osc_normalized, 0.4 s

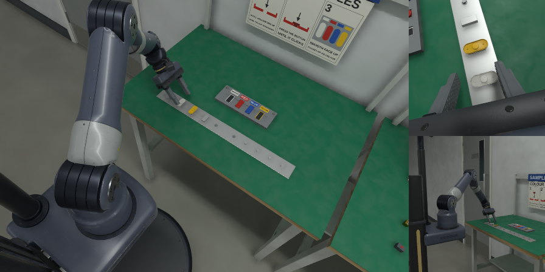R 543 113 42, -1 -65 -76, -100 2 0, 54. Base. Camera -12 -318 849, 48 27 -84, 58 -82 7

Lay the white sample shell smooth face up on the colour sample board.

[-0.026, 0.033, -0.021, -0.028, -0.006, 0.007, 0.03, 0.000, 0.000, 0.000]
